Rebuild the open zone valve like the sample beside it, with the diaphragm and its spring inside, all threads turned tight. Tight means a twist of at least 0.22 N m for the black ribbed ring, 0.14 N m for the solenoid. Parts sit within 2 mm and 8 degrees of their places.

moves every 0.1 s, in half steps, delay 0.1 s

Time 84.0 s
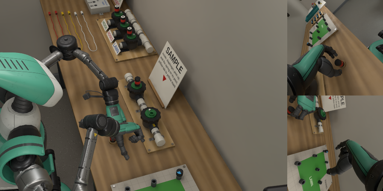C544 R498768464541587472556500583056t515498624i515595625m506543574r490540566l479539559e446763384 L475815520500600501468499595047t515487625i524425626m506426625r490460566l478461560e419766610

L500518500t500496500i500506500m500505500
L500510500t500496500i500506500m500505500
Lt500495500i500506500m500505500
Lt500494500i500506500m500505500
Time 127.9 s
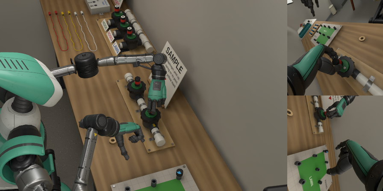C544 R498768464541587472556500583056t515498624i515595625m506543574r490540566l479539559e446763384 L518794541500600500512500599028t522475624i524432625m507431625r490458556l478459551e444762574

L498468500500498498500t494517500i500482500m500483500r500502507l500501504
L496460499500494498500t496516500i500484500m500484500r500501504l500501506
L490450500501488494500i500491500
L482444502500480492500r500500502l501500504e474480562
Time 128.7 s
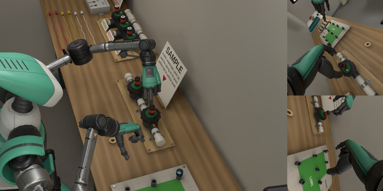C544 R498768464541587472556500583056t515498624i515595625m506543574r490540566l479539559e446763384 L510774542511599503485499599070t515496624i524411625m507411625r490459565l479461559e432756594

L435470501503464485500
L430478500505464486500
L430488500505466486500e429482554
L433496502505468486500e433484545
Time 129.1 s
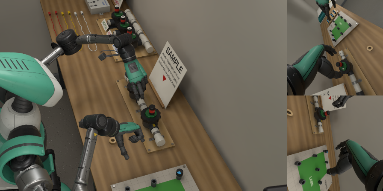C544 R498768464541587472556500583056t515498624i515595625m506543574r490540566l479539559e446763384 L496769543521597510459499591070t515496624i524411625m507411625r490459566l478461560e418753608

L441498502505472488500
L451502500504476493500
L467502500503484495500
L482502500501490498500
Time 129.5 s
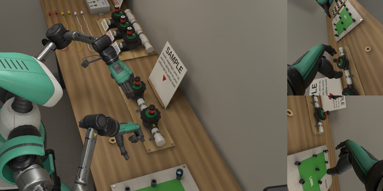C544 R498768464541587472556500583056t515498624i515595625m506543574r490540566l479539559e446763384 L486769543526595518443500582070t515496624i524411625m507411625r490459566l478461560e408752614

L492500500
hold
hold
hold
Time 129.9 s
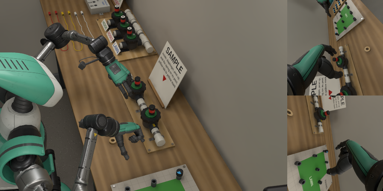C544 R498768464541587472556500583056t515498624i515595625m506543574r490540566l479539559e446763384 L485770543526595518442500582070t515496624i524411625m507411625r490459566l478461560e407752614

hold
hold
hold
hold
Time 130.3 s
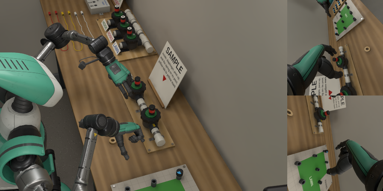C544 R498768464541587472556500583056t515498624i515595625m506543574r490540566l479539559e446763384 L485770543525595518442500582070t515496624i524411625m507411625r490459566l478461560e408752614

hold
hold
hold
hold
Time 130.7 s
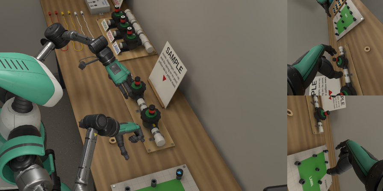C544 R498768464541587472556500583056t515498624i515595625m506543574r490540566l479539559e446763384 L485770543525595518442500582070t515496624i524411625m507411625r490459566l478461560e408752614

done
